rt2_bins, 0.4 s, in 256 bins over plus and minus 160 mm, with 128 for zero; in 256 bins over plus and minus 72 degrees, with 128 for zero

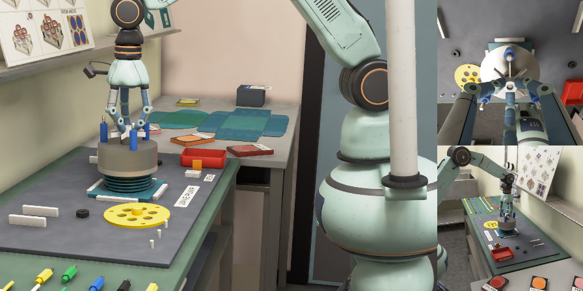R 506 141 167, 1 0 -100, -50 -87 0, 16, tips 0 -17 146, 14 9 146, -13 8 146. Base. Camera 67 1431 465, 17 -95 -24, -98 -18 3

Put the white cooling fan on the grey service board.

0 128 128 138 128 128 128 210 128 128 128 128 128 128 128 128 128 128 128 128
